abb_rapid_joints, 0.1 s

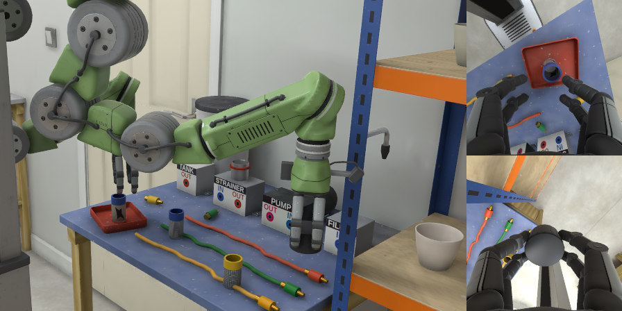R joints 57 -31 92 54 113 156 -159, 281 -510 212, 0 0 -100, -82 -57 0, 43, tips 19 -29 146, 18 30 146, -18 29 146, -18 -28 146. L joints -16 -35 52 99 114 155 10, 349 119 116, 1 -1 -100, 50 86 0, 55, tips 18 36 147, 18 -35 146, -18 -36 147, -18 35 147. Torso joints 828. Base. Camera -541 -1066 667, 71 64 -30, 68 -73 4
T_ROB_R: MoveAbsJ [57.4,-30.6,92.4,54.5,113.0,156.2,-159.4], vmax, fine, tool0;
T_ROB_R: g_MoveTo 42.8;
T_ROB_R: Set_thumb [18.5,-29.0,146.1];
T_ROB_R: Set_index [18.4,29.8,146.2];
T_ROB_R: Set_middle [-18.4,28.6,146.1];
T_ROB_R: Set_ring [-18.4,-28.0,146.0];
T_ROB_L: MoveAbsJ [-16.0,-35.1,51.9,99.1,114.3,154.8,10.0], vmax, fine, tool0;
T_ROB_L: g_MoveTo 55.1;
T_ROB_L: Set_thumb [18.2,35.7,146.6];
T_ROB_L: Set_index [18.4,-35.4,146.3];
T_ROB_L: Set_middle [-18.4,-36.1,146.9];
T_ROB_L: Set_ring [-18.4,35.5,146.5];
Set_torso [828.2];
Set_base [0.0,0.0,0.0];

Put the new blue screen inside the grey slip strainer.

T_ROB_R: MoveAbsJ [57.4,-30.6,92.4,54.4,112.9,156.2,-159.4], vmax, fine, tool0;
T_ROB_R: g_MoveTo 28.1;
T_ROB_R: Set_thumb [18.2,-9.6,139.9];
T_ROB_R: Set_index [22.9,0.8,136.2];
T_ROB_R: Set_middle [-13.4,-1.4,135.2];
T_ROB_R: Set_ring [-13.4,0.0,136.0];
T_ROB_L: MoveAbsJ [-24.1,-27.7,50.2,94.1,112.6,156.8,16.3], vmax, fine, tool0;
T_ROB_L: g_MoveTo 55.2;
T_ROB_L: Set_thumb [18.5,35.1,146.5];
T_ROB_L: Set_index [18.4,-35.1,146.3];
T_ROB_L: Set_middle [-18.4,-36.8,146.9];
T_ROB_L: Set_ring [-18.4,35.9,146.5];
